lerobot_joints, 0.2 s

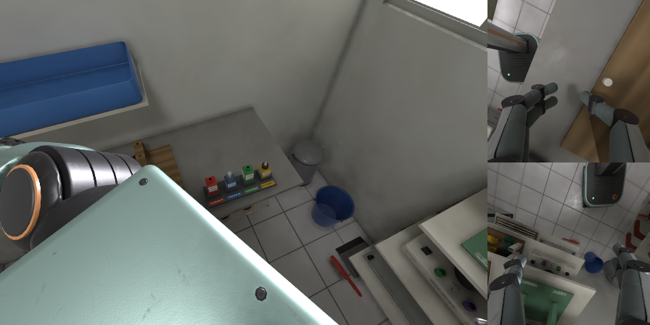R joints -6 77 124 76 -92 -57, 374 -404 368, 0 0 -100, 0 100 0, 126, tips 0 -75 146, 12 74 147, -12 74 147. L joints -53 63 86 77 -45 -105, 104 546 69, -16 -11 -98, 4 99 -12, 34, tips 0 26 145, 12 -25 147, -12 -25 146. Torso joints 925. Base. Head 40 55. Camera 106 46 875, 44 37 -82, 64 -77 0
{"right_j1.pos": -6.0, "right_j2.pos": 76.9, "right_j3.pos": 123.6, "right_j4.pos": 75.9, "right_j5.pos": -92.1, "right_j6.pos": -57.3, "right_grip.pos": 100, "right_thumb_x.pos": 0.0, "right_thumb_y.pos": -74.9, "right_thumb_z.pos": 145.6, "right_index_x.pos": 11.5, "right_index_y.pos": 73.7, "right_index_z.pos": 146.7, "right_middle_x.pos": -11.5, "right_middle_y.pos": 73.7, "right_middle_z.pos": 146.7, "left_j1.pos": -53.3, "left_j2.pos": 63.3, "left_j3.pos": 85.6, "left_j4.pos": 76.5, "left_j5.pos": -44.9, "left_j6.pos": -105.5, "left_grip.pos": 27, "left_thumb_x.pos": 0.0, "left_thumb_y.pos": 26.1, "left_thumb_z.pos": 145.0, "left_index_x.pos": 11.5, "left_index_y.pos": -24.6, "left_index_z.pos": 146.7, "left_middle_x.pos": -11.5, "left_middle_y.pos": -24.6, "left_middle_z.pos": 146.4, "t1.pos": 924.6, "forward.pos": 0.0, "left.pos": 0.0, "turn_left.pos": 0.0, "pan.pos": 39.9, "tilt.pos": 55.1}

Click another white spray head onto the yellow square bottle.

{"right_j1.pos": -6.0, "right_j2.pos": 76.7, "right_j3.pos": 123.6, "right_j4.pos": 75.8, "right_j5.pos": -92.3, "right_j6.pos": -57.4, "right_grip.pos": 100, "right_thumb_x.pos": 0.0, "right_thumb_y.pos": -74.9, "right_thumb_z.pos": 145.6, "right_index_x.pos": 11.5, "right_index_y.pos": 73.6, "right_index_z.pos": 146.8, "right_middle_x.pos": -11.5, "right_middle_y.pos": 73.6, "right_middle_z.pos": 146.8, "left_j1.pos": -56.0, "left_j2.pos": 63.4, "left_j3.pos": 78.6, "left_j4.pos": 82.5, "left_j5.pos": -34.4, "left_j6.pos": -118.6, "left_grip.pos": 27, "left_thumb_x.pos": 0.0, "left_thumb_y.pos": 26.2, "left_thumb_z.pos": 145.0, "left_index_x.pos": 11.5, "left_index_y.pos": -24.7, "left_index_z.pos": 146.7, "left_middle_x.pos": -11.5, "left_middle_y.pos": -24.7, "left_middle_z.pos": 146.4, "t1.pos": 924.6, "forward.pos": 0.0, "left.pos": -0.1, "turn_left.pos": 0.0, "pan.pos": 39.8, "tilt.pos": 55.1}
